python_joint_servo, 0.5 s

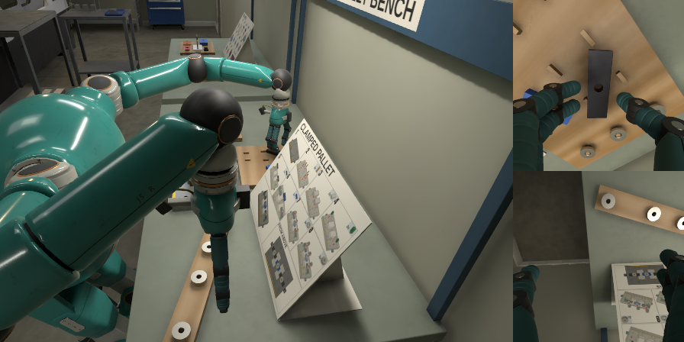R joints 120 110 -68 111 117 -110 -56, 362 -409 260, 0 0 -100, 0 100 0, 126, tips 0 -75 146, 12 74 147, -12 74 147. L joints 105 60 -76 69 -83 86 76, 628 255 64, 4 -4 -100, 73 68 0, 39, tips 0 29 146, 12 -27 147, -12 -28 147. Torso joints 417. Base. Camera 346 -761 663, 16 81 -56, 98 -17 3
right.servo_j([2.089, 1.926, -1.183, 1.941, 2.036, -1.927, -0.983])
right.gripper.move(0.126)
right.move_thumb(0.000, -0.075, 0.146)
right.move_index(0.012, 0.074, 0.147)
right.move_middle(-0.012, 0.074, 0.147)
left.servo_j([1.836, 1.040, -1.327, 1.204, -1.457, 1.498, 1.322])
left.gripper.move(0.039)
left.move_thumb(0.000, 0.029, 0.146)
left.move_index(0.012, -0.027, 0.147)
left.move_middle(-0.012, -0.028, 0.147)
torso.move(0.417)
base.move(0.000, 0.000, 0.000)

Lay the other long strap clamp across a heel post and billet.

left.servo_j([1.803, 1.038, -1.346, 1.250, -1.509, 1.443, 1.362])
left.gripper.move(0.010)
left.move_thumb(0.000, 0.019, 0.146)
left.move_index(0.012, -0.016, 0.147)
left.move_middle(-0.012, -0.018, 0.147)
